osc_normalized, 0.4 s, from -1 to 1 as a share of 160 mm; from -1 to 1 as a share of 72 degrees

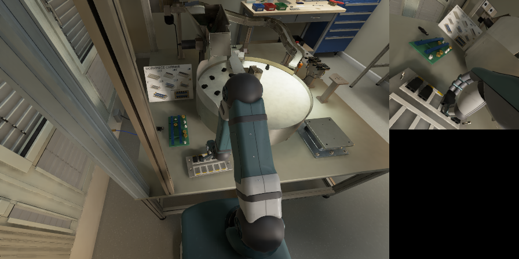R 478 36 93, 2 1 -100, 100 4 2, 34, tips 16 23 124, 24 71 125, 7 72 125. Base. Camera 15 167 919, 62 -5 -79, -8 -100 0

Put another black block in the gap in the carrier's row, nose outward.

[0.041, 0.042, -0.250, -0.003, -0.005, 0.009, 0.60, 0.000, 0.000, 0.000, 0.000, 0.000, 0.000, 0.000, 0.000, 0.000, 0.000, 0.000, 0.000]
